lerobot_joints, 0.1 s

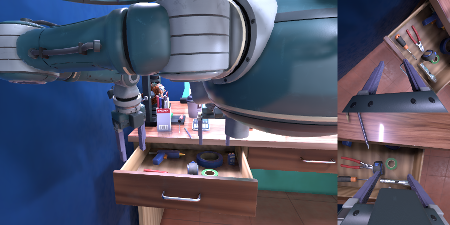R joints 38 31 -49 116 41 -116 101, 318 -165 159, 14 -15 -98, -71 -70 0, 80. L joints 88 45 -101 114 75 -68 -98, 353 127 193, 20 -13 -97, 15 -98 16, 56. Torso joints 469. Camera -183 372 451, 80 -55 -25, -58 -82 -3
{"right_j1.pos": 38.5, "right_j2.pos": 31.2, "right_j3.pos": -49.2, "right_j4.pos": 116.1, "right_j5.pos": 40.5, "right_j6.pos": -115.6, "right_j7.pos": 101.4, "right_grip.pos": 100, "left_j1.pos": 88.4, "left_j2.pos": 44.7, "left_j3.pos": -101.5, "left_j4.pos": 113.8, "left_j5.pos": 74.7, "left_j6.pos": -68.3, "left_j7.pos": -97.8, "left_grip.pos": 70, "t1.pos": 468.5}

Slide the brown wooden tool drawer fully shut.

{"right_j1.pos": 43.1, "right_j2.pos": 23.9, "right_j3.pos": -58.7, "right_j4.pos": 114.5, "right_j5.pos": 43.4, "right_j6.pos": -115.5, "right_j7.pos": 112.7, "right_grip.pos": 100, "left_j1.pos": 88.3, "left_j2.pos": 44.8, "left_j3.pos": -101.5, "left_j4.pos": 113.8, "left_j5.pos": 74.5, "left_j6.pos": -68.1, "left_j7.pos": -97.8, "left_grip.pos": 70, "t1.pos": 469.1}
